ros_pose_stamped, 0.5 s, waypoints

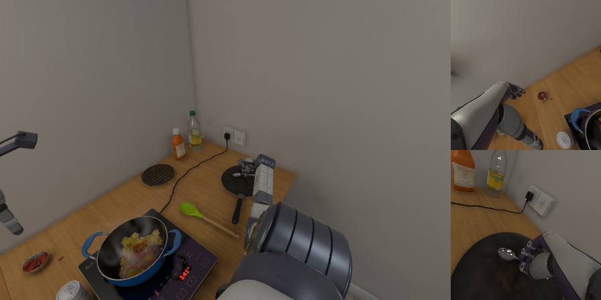R 340 -804 851, 27 -3 -96, 48 -86 16, 2, tips 15 39 125, 24 55 125, 6 55 126, -11 43 57, -22 41 52. L 620 -84 1167, 0 0 -100, -100 0 0, 96, tips 15 12 123, 21 -106 124, 4 -106 125, -13 -107 122, -28 -104 102. Base. Head -63 33. Camera 90 -79 1498, 38 -75 -55, -89 -46 0
right_pose: {position: {x: 0.3396, y: -0.8039, z: 0.8508}, orientation: {x: 0.957, y: 0.258, z: 0.127, w: 0.051}}
right_gripper: {position: 0.0016}
right_thumb: {thumb_x: 0.0148, thumb_y: 0.0387, thumb_z: 0.1246}
right_index: {index_x: 0.0238, index_y: 0.0554, index_z: 0.1252}
right_middle: {middle_x: 0.0061, middle_y: 0.0551, middle_z: 0.1256}
right_ring: {ring_x: -0.0105, ring_y: 0.0428, ring_z: 0.0570}
right_little: {little_x: -0.0219, little_y: 0.0412, little_z: 0.0519}
left_pose: {position: {x: 0.6195, y: -0.0837, z: 1.1669}, orientation: {x: 0.708, y: -0.707, z: 0.000, w: 0.000}}
left_gripper: {position: 0.0960}
left_thumb: {thumb_x: 0.0151, thumb_y: 0.0120, thumb_z: 0.1231}
left_index: {index_x: 0.0211, index_y: -0.1057, index_z: 0.1242}
left_middle: {middle_x: 0.0040, middle_y: -0.1062, middle_z: 0.1253}
left_ring: {ring_x: -0.0125, ring_y: -0.1069, ring_z: 0.1216}
left_little: {little_x: -0.0281, little_y: -0.1044, little_z: 0.1022}
base: {forward: 0.0000, left: 0.0000, turn_left: 0.000}
head: {pan: -1.098, tilt: 0.577}

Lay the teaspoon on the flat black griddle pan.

right_pose: {position: {x: 0.3387, y: -0.8032, z: 0.8216}, orientation: {x: 0.957, y: 0.257, z: 0.126, w: 0.054}}
right_gripper: {position: 0.0000}
right_thumb: {thumb_x: 0.0156, thumb_y: 0.0469, thumb_z: 0.1221}
right_index: {index_x: 0.0231, index_y: 0.0517, index_z: 0.1237}
right_middle: {middle_x: 0.0061, middle_y: 0.0505, middle_z: 0.1236}
right_ring: {ring_x: -0.0107, ring_y: 0.0430, ring_z: 0.0568}
right_little: {little_x: -0.0214, little_y: 0.0408, little_z: 0.0522}
left_pose: {position: {x: 0.6188, y: -0.0834, z: 1.1667}, orientation: {x: 0.707, y: -0.707, z: 0.000, w: 0.001}}
base: {forward: 0.0001, left: 0.0006, turn_left: 0.000}
